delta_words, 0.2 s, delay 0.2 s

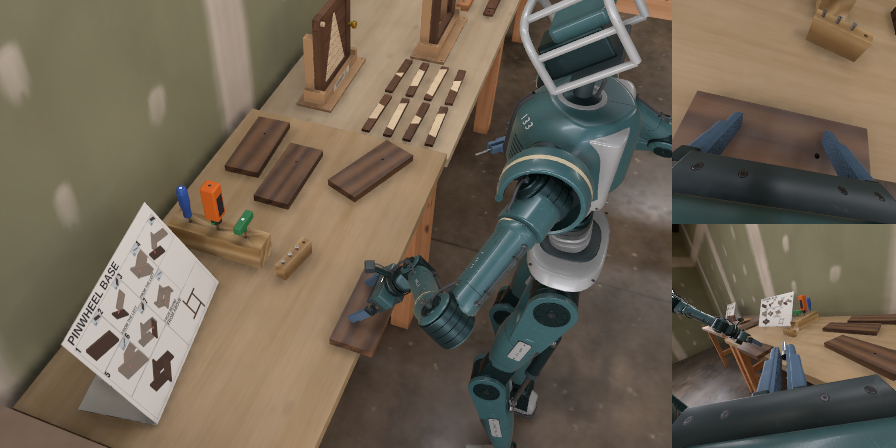R 405 1243 1523, -92 0 -40, -40 0 92, 8. L 40 1402 1129, -60 76 24, 37 0 93, 110. Base. Camera 2240, -1 71 71, 100 2 0

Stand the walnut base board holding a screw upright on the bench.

R right 0 close 8 L right 17 up 40 near 1 tipnear 3 cw 4 tipleft 5 open 1 B500500500
